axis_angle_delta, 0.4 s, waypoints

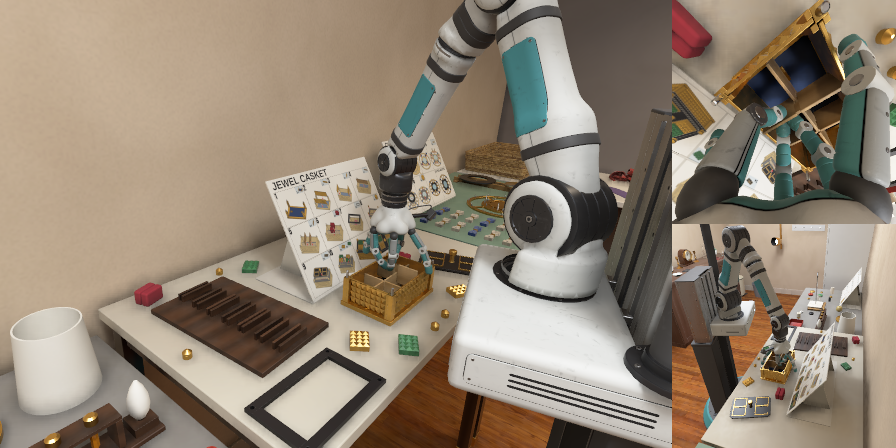R 361 -250 77, -2 -1 -100, 27 96 -2, 3, tips 0 -8 147, 89 -29 145, 6 7 148, -7 7 147, -89 -29 145. Base. Camera 144 663 518, 35 -87 -35, -92 -38 5

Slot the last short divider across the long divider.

position: 0.0 0.0 -0.5; gripper: 0.0; thumb: 0.0 0.6 -0.4; index: 0.0 0.0 0.0; middle: -0.6 -0.7 -0.5; ring: 0.5 -0.6 -0.4; little: -0.1 0.0 0.0
base: 0.0 0.0 0.0
